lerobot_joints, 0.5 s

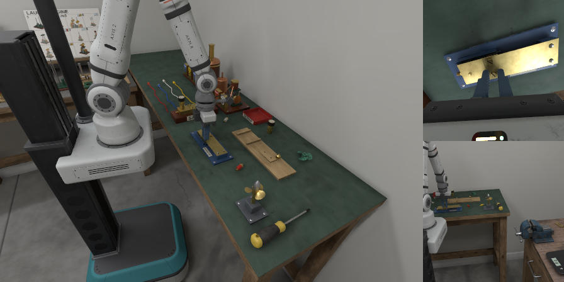R joints 10 16 142 0 22 169, 373 -55 922, 0 0 -100, 2 -100 0, 15. Torso joints 529. Camera 199 -725 1426, 23 76 -61, 96 -26 3
{"j1.pos": 10.0, "j2.pos": 15.6, "j3.pos": 142.5, "j4.pos": -0.1, "j5.pos": 21.8, "j6.pos": 168.9, "grip.pos": 14, "t1.pos": 529.2}

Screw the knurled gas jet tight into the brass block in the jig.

{"j1.pos": 13.7, "j2.pos": 14.5, "j3.pos": 135.4, "j4.pos": 0.2, "j5.pos": 26.1, "j6.pos": 134.8, "grip.pos": 29, "t1.pos": 529.2}
